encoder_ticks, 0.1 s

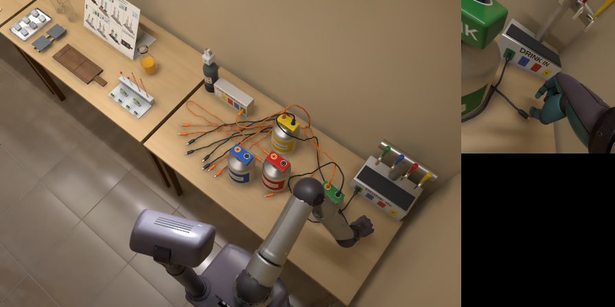R joints -5 65 -33 106 -32 -36 53, 562 -174 891, 10 -2 -99, 95 -28 10, 11, tips 16 28 124, 15 66 125, 7 43 74, -10 40 66, -21 39 60. Torso joints 816. Base. Camera -78 -83 2588, 31 29 -91, 63 -77 -4
1989,2784,1668,3249,1680,1639,2649,11,16,28,124,15,66,125,7,43,74,-10,40,66,-21,39,60,816,0,0,2048

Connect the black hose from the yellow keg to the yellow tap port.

2023,2793,1719,3235,1748,1746,2756,11,15,28,124,16,66,125,7,43,74,-10,40,66,-21,39,59,816,0,0,2048
